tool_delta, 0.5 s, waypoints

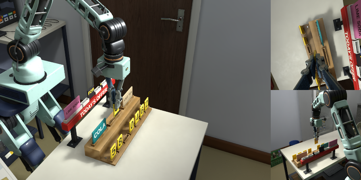R -65 606 837, 1 100 0, -92 1 40, 4. Camera 783, 1 55 84, 100 -1 0

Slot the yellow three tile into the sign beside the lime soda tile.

R500598449500499499496
